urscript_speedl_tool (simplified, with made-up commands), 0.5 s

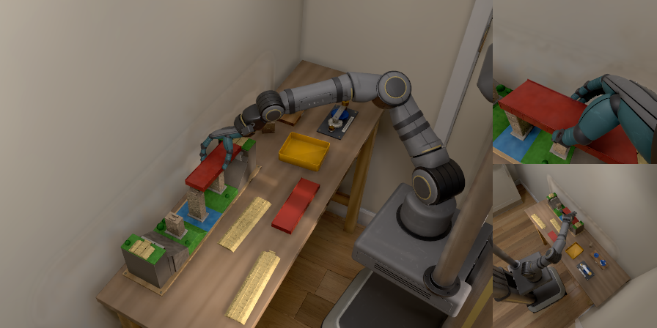R -103 964 968, -28 83 -49, -87 0 50, 53, tips 13 7 104, 18 72 105, 3 72 105. Base. Camera 1095, -1 71 70, 100 2 0

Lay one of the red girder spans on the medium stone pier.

speedl(in_tool([-0.009, 0.001, 0.018, 0.00, -0.09, 0.00]), a=5)
rq_move(133)
set_thumb([0.000, 0.000, 0.000])
set_index([0.000, 0.000, 0.000])
set_middle([0.000, 0.000, 0.000])
set_base([0.000, 0.000, 0.000])
